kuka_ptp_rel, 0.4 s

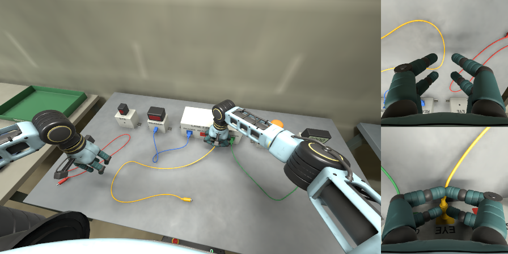R joints 66 5 -83 52 70 -80 -38, 534 -25 34, -2 0 -100, 7 100 0, 0, tips 19 -5 109, 19 7 110, -19 10 108, -19 -12 108. L joints 90 109 -105 136 79 -79 -62, 282 390 140, 0 0 -100, 0 100 0, 22, tips 19 19 131, 19 -19 131, -19 -19 131, -19 20 131. Torso joints 792. Base. Head 12 50. Camera 124 18 637, 62 13 -77, 20 -98 0

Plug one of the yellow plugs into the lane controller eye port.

R: PTP_REL {A1 -0.06, A2 0.71, A3 -0.09, A4 1.65, A5 -0.31, A6 -0.24, A7 0.90}
L: PTP_REL {A1 -0.02, A2 0.48, A3 0.05, A4 0.41, A5 -0.10, A6 -0.01, A7 -0.07}
L: GRIP(22.3)
SET_base({forward 0.4, left 0.0, turn_left 0.00})
